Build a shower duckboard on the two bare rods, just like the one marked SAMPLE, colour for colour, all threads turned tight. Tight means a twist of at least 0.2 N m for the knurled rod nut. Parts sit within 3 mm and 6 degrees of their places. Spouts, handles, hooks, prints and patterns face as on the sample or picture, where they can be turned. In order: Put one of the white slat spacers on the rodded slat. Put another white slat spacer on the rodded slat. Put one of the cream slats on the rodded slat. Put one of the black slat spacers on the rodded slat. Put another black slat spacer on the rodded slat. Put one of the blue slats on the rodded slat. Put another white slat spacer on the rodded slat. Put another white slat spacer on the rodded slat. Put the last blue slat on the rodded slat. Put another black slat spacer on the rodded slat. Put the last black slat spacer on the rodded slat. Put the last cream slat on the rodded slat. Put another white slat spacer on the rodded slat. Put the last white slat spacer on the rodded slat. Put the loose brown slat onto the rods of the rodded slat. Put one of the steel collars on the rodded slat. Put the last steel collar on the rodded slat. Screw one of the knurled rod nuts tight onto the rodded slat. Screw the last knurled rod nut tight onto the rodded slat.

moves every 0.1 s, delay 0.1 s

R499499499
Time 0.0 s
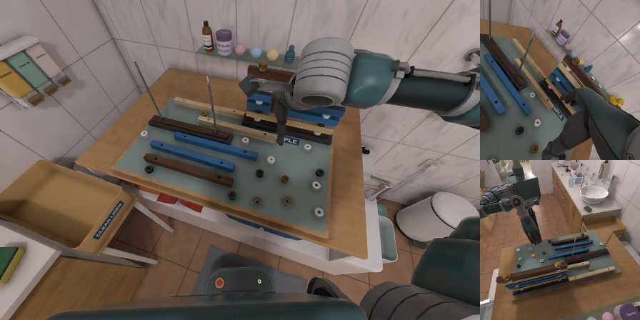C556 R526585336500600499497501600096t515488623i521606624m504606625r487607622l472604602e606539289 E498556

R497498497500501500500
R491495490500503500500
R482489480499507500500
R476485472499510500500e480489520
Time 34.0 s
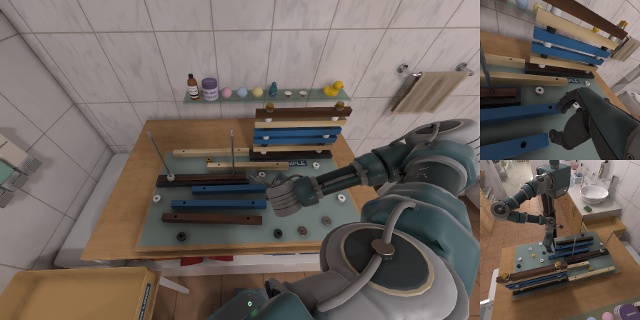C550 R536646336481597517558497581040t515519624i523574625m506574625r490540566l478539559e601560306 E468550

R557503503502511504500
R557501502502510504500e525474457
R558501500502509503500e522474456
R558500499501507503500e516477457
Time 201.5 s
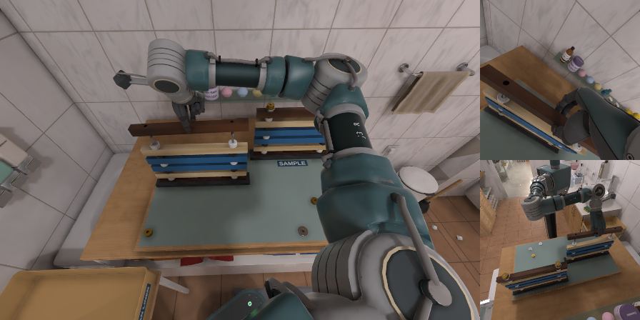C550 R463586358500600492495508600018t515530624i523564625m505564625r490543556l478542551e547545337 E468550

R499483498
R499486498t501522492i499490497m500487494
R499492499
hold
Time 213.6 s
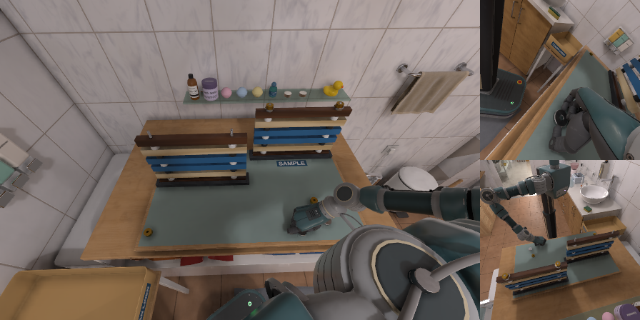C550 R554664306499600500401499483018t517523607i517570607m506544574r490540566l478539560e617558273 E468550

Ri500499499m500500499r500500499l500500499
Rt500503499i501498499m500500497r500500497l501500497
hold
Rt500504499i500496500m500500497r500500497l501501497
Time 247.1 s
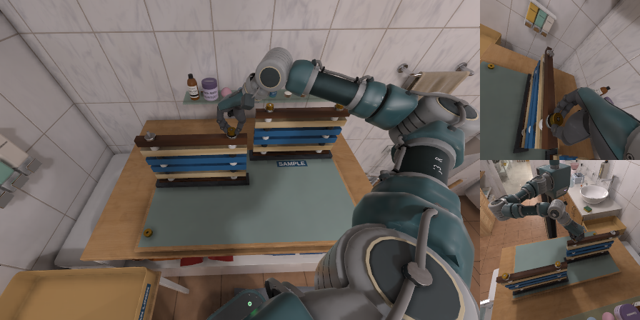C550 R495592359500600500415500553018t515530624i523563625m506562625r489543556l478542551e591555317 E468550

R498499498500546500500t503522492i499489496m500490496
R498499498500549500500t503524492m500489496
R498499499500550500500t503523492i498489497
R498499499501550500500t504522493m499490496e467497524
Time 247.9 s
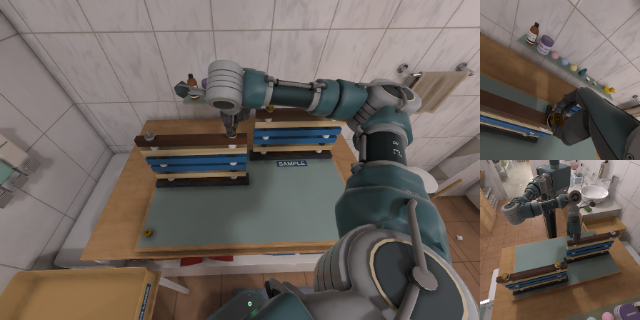C550 R495592359500600499535501594018t515530624i524563625m506562625r489543556l478542551e567555332 E468550

R498499498500548499500
R498499498500549499500t504519494i499490497e464436505
R499498498500549500500t504521493i499489496m499489496e464443501
R499498499500543500500t504522493i498488496e471463499
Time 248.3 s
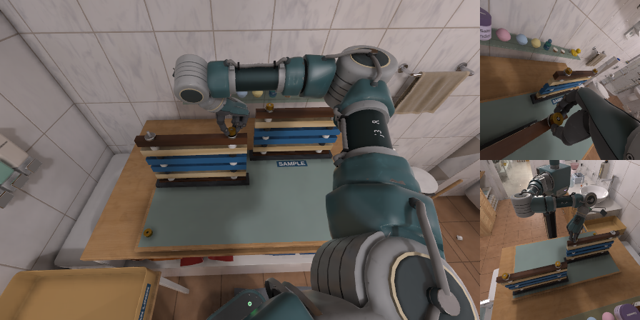C550 R495592359500600500586500551018t515531624i524564625m506563625r489543556l478542551e553536335 E468550

R499498499500534500500e479480499
R499498499500520500500t503521493
hold
R500499498500502500500t503520493m500490496
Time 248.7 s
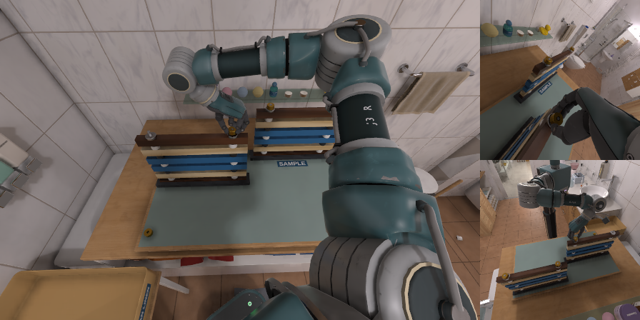C550 R495592359501600500598500522017t516531624i523564625m505562625r489543556l478542551e547531334 E468550

hold
Rt502517495i499490497m500492497
Rt501510497i499493498m500495498
R499499498t500504499i500497499m500498499e500496499
R499499498500498500500t500500499i500501500m500501500e500493498
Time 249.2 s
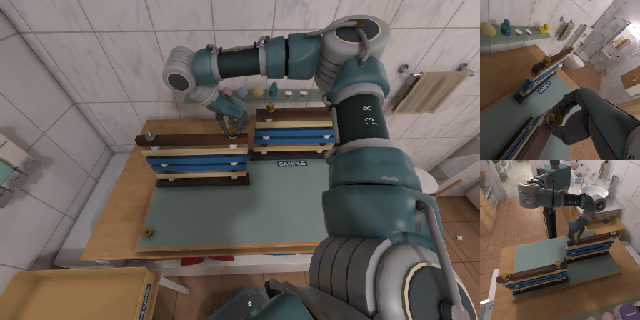C550 R495592359501600500598499522018t516530624i523564625m505562625r489543556l478542551e547530334 E468550

R499499498500494500500t500499500i500501500m500501500e502494498
R499499498500488500500t500499500i500501500m500501500
R500499498500476500500t500498500i500502500m500502500
R500499499500465500500t500495500i499504500m500506500r500500501l500500501
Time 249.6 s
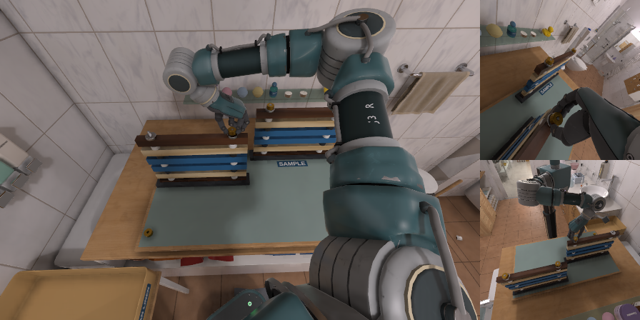C550 R495592359500600500594500533022t516528624i524567626m505565625r489543556l478542551e550529333 E468550

R500499499500455500500t500494500i500506500m500508500r500498504l501498504e530498492
R500500498500450500500t499495500i500504500m501507500r500499503l500499503
R500499498501448500500i501501500m501502500r500498506l501498505
R500499498501448500500l500500503
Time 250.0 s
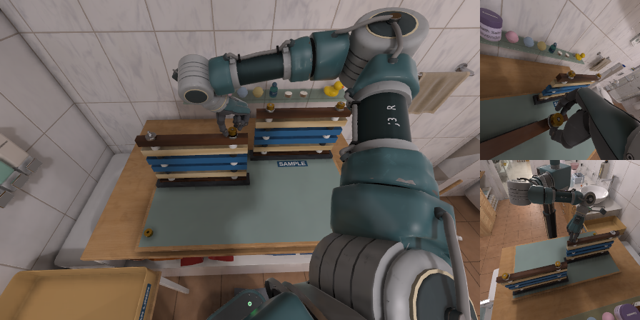C550 R495592359500600499556500583035t515522624i523573626m506573625r490541559l478540554e564530330 E468550

R500499498500447499500r500500504l500500503e549516481
R500500498500447499500r500500502l501500502
R500500499500447500500r500500502l501500502
R500500499500448500500r500500502e540522477
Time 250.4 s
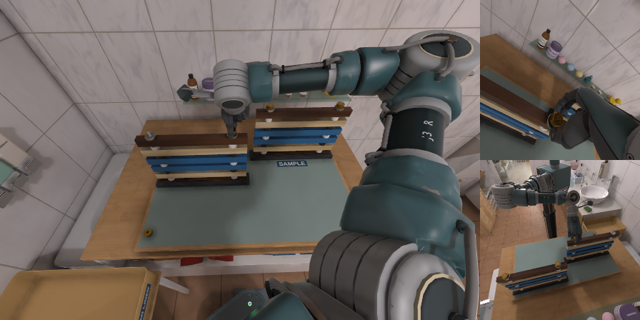C550 R495592359501600500485500599035t515522624i524572626m506572625r490540564l478540558e582537322 E468550

R501500499500450500500l500500501
R500499499500453501500l500499501
R500499499500455501500
R500500500500456501500
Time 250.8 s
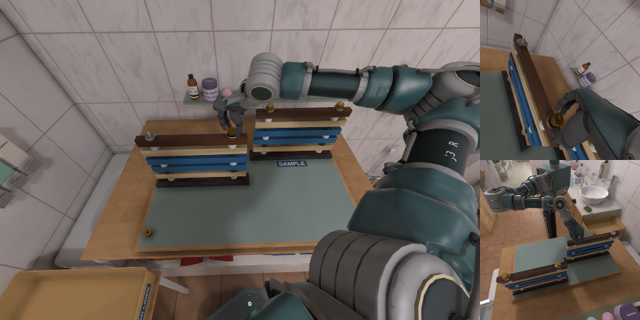C550 R494592359501600500425501566035t515522624i524572626m506572625r490540566l478539560e591543316 E468550

R500500500500455500500e498500502
R500500499500455500500
R499499499501454500500
R498499498500451500500e476494518
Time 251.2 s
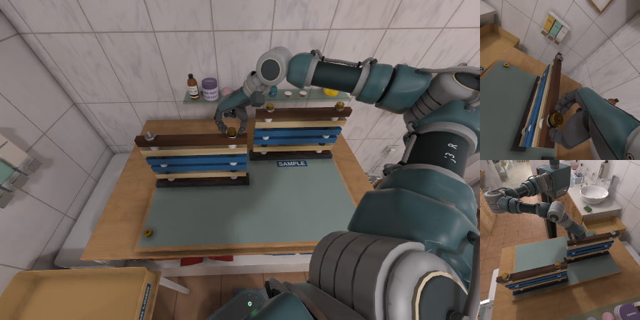C550 R495592359500600500400500509035t515522624i524572626m506572625r490540566l478539560e587543319 E468550

R498499498500448499500
R498499498500447499500
R499500497500447500500e460497523
R499500497500447500500
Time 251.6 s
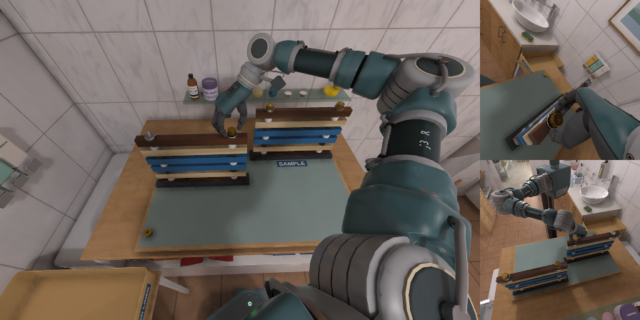C550 R494592359500600500419500441035t515522624i524572626m506572625r490540566l478539560e573540328 E468550

R499499497500447499500e453496520
R499500498500447499500
R499499498500448499500e456496513
R500500498500455499500
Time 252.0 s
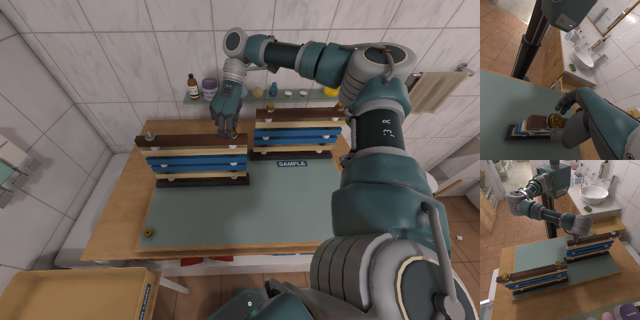C550 R494592359499600499480499402035t515522624i524572626m506572625r490540566l478539560e556539334 E468550

R500499498501466499500
R501500498501480499500
hold
hold
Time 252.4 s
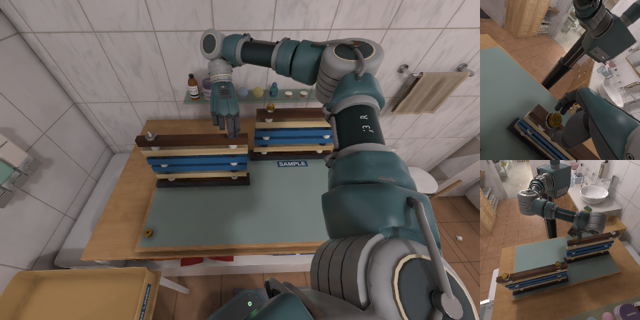C550 R495592359500600499522500402035t515522624i524572626m506572625r490540566l478539560e550539336 E468550

hold
R499499499t500501500i500497500m500498500
R499499500500501500500t500507500i500494500m500492500
Rt500510500m500495500
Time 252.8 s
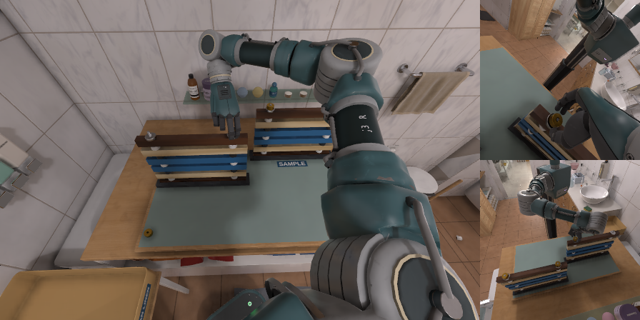C550 R495592359500600500522500402033t515522624i524570626m506571625r490540566l478539560e549539336 E468550

R500500499500503500500t500504500i500494500m500495500
R500500498500509500500t500503500i500495500m500496500
R500500498501518500500t501506499i499496499m500496499e510500498
R500500498501529500500t502522493i498490497m499491496r500500498l501501498
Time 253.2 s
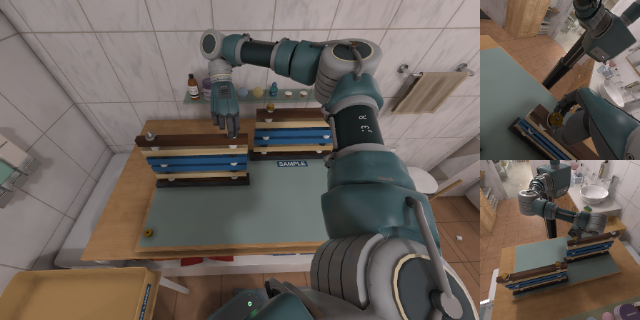C550 R495592359500600499513499401021t515528624i524564626m506564625r490540566l478539560e552539335 E468550

R501499498500538501500t505533486i497484494m499486493r500500497
R501499498500547501500t504526490i498487495m499489495l501501497e538504489
R501499498500553501500t503517494i498490497m500493497r500500497
R500499498501556501500t504518494r500500497l501500498e547501480
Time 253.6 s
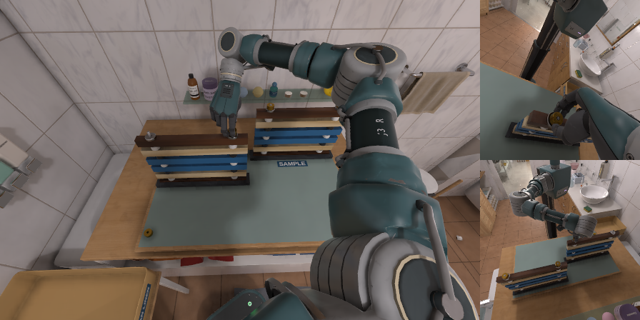C550 R495592359500600500458500409017t514531624i524564625m506562624r490540563l479540557e566540331 E468550

R500498498501557501500t504519493i498489496m500492496r500500497l500500498
R500498498501557501500t504521492m500491496r500500497l500500498
R500499498500556501500t503520493m500492496l500500498e541505474
R500498498500552501500r500501497l500501498
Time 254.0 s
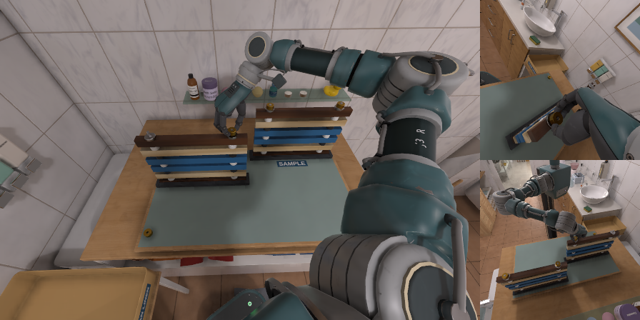C550 R495592359500600500406500467017t515531624i523565625m506562624r490540560l479540554e583541322 E468550

R499498497501547501500
R499498497501545501500t503521492i498487496m500491496r500501498l500501498
R499498498501544501500t504522492r500501499
R498498498501544500500r500501499
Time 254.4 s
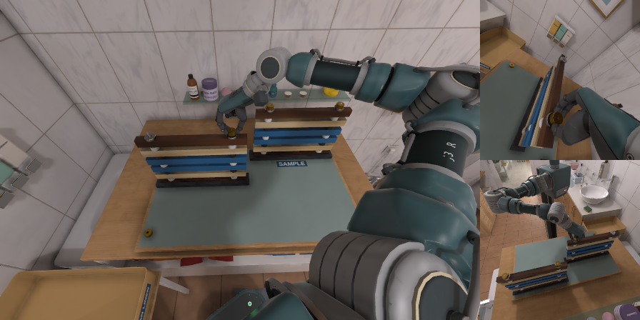C550 R495593359500600499406500533017t514531623i523565625m506563624r490541557l478541552e591543316 E468550

R498498498501544500500r500501499
R498498498501544500500
R497498498500547500500e483485512
R497498498500552500500
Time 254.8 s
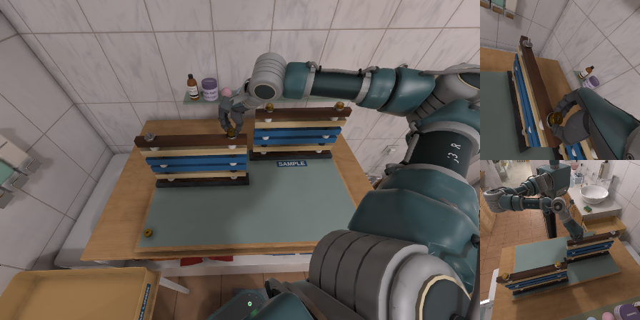C550 R495593359500600500442500582017t514531624i523564625m506563624r490542556l478541551e587540318 E468550

R497498499501555500500
R497498499501556500500t505521492i499488496r500501500e453475523
R497498499500557499500
R497497499500557499500
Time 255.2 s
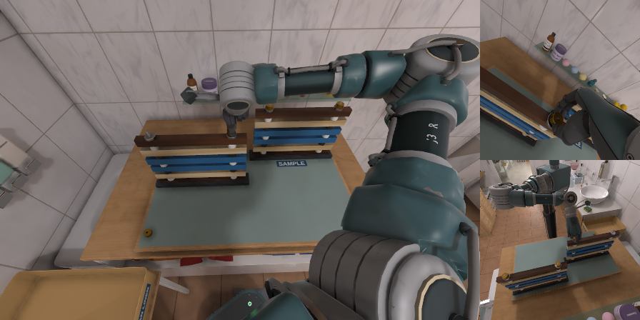C550 R495593359499600499515501599017t514531623i524564625m507563624r490543556l478541551e569530327 E468550

R497497498500552499500e453488515
R498498498501542499500
R499497498500528499500
R499497498500514499500
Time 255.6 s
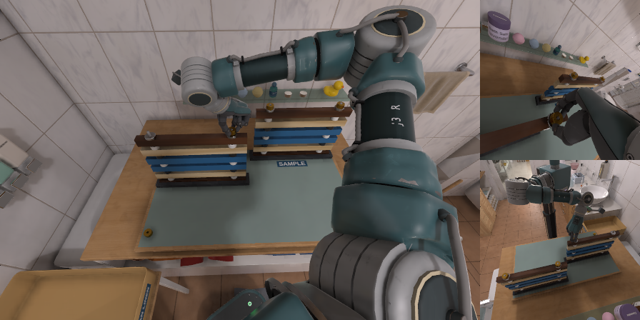C550 R495592359500600500573500568017t514532623i525565625m507563624r490543556l478541551e555527331 E468550

hold
hold
R499498498500499500500t504516494i498490497m499492497
R499498498500498500500t501506498i499496499m500497499
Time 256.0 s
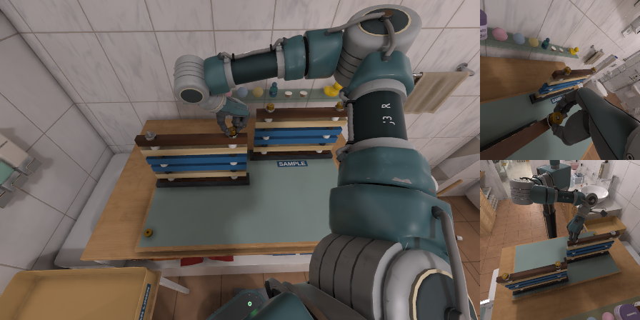C550 R495592359500600500578500563017t515532623i525565625m507563624r490543556l478541551e554527332 E468550

R499498498500493500500t500499500i500501500m500501500
R499498499500487500500t500499500i500501500
R499498499500475500500t500499500i500501500m500502500
R500499499500464500500t500498500i500502500m500502500e531502490
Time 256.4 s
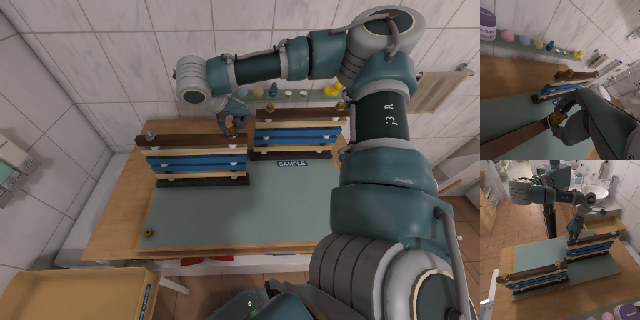C550 R495592359500600500569500573021t514530623i525567625m506565625r490543556l478541551e559528331 E468550

R500499498500453499500t500495500i500505500m500505500r500499501l500500501
R500500498501446499500t500492501m500506500r500498503
R501500498501443500500i499503500m500504500r500497504l501498505
R501500498500444500500t501497501r500499506l500499503e552525475
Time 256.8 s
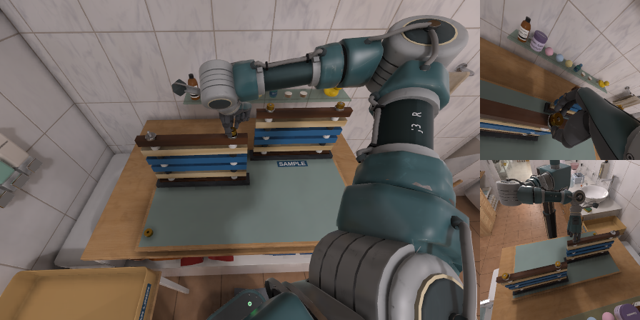C550 R495592359501600500508500600033t514523624i525571626m506571625r490541558l478541552e577534324 E468550

R501499499500446500500l501498504
R500500499500448500500r500500504l501498503
R500499499500452500500l501499503
R500500499500455501500r500500502
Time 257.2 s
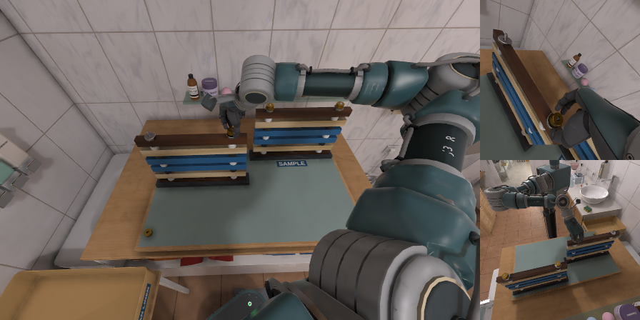C550 R494592359501600500437501578035t515522625i524572626m506572625r490540564l479538558e590541317 E468550

R500500499500456501500e505505496
R500500499500456500500l500500501
R500499499501456500500
R499500499500454500500
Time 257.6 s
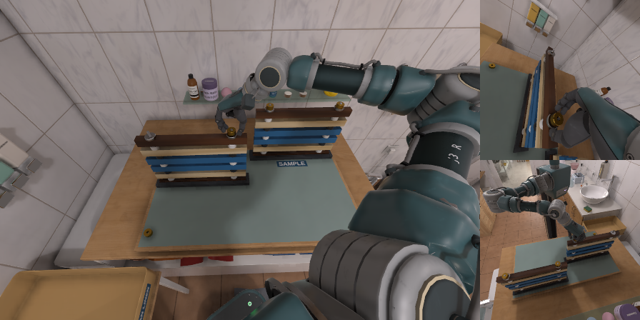C550 R495592359500600500404500527035t515522625i524572626m506572625r490541566l479539559e589543317 E468550

R499500499500451500500
R499500498500447499500
R499500498500445499500
R498499498500443500500e454494526
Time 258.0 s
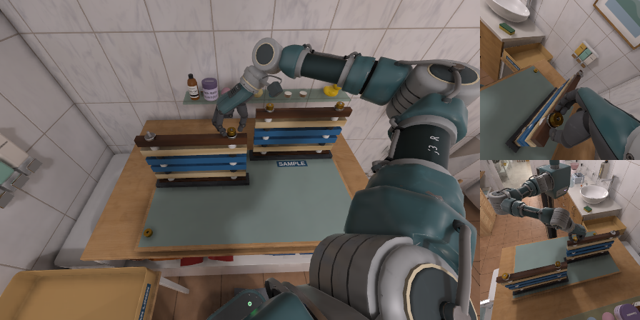C550 R495592359500600500409500458035t515522625i524572626m506572625r490541566l479539559e578542326 E468550

R498499498500442500500
R499499498500442499500
R500500498500442499500e451498517
R500500498500447499500
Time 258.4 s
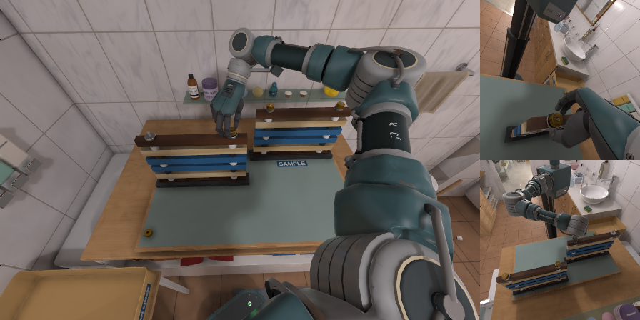C550 R494592359499600500467499406035t515522625i524572626m506572625r490541566l479539559e559540334 E468550

R500500498501457499500
R501500498501470499500
R501499498501485499500
hold
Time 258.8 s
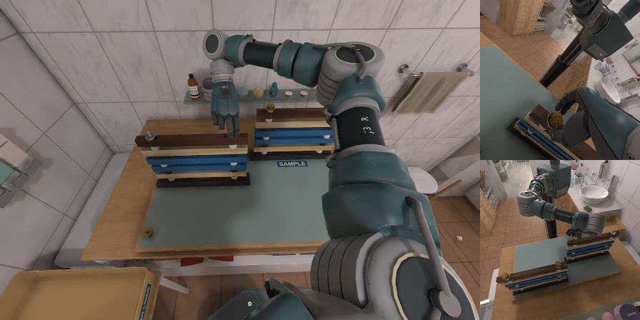C550 R495592359499600499521500402035t515522625i524572626m506572625r490541566l479539559e550540336 E468550

hold
hold
Rt500505500i500495500m500496501
Rt500506500m500491501
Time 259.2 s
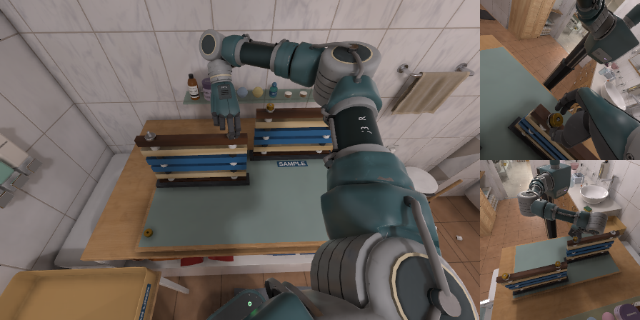C550 R495592359500600500522500402033t515523625i524571626m506571625r490541566l479539559e550540336 E468550

R499500498500501500500t500506500i500494500m500495500
R499500498500503500500t500505500i500494500m500494500
R500500498500510500500t500501499i500499499m500498499e504498499
R500499498500518500500t501514496i499494498m499492497r500500499l500501499
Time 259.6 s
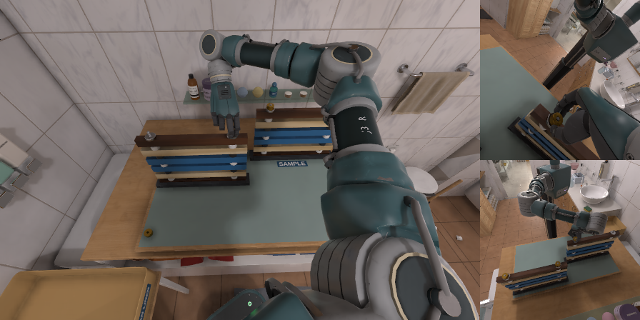C550 R495592359500600500516500401021t515528625i524565626m506563626r490541566l479539559e551540336 E468550

R501499498500529500500t502526490i498488496m499488494r500500497l501500498
R501499498500538500500t504532487i498485495m499486493l501500497
R501499499500547501500t504527490i498487496m500488495r500500497l501500497e536501489
R501499498501553501500t505527489i498486495m500487494r500500497
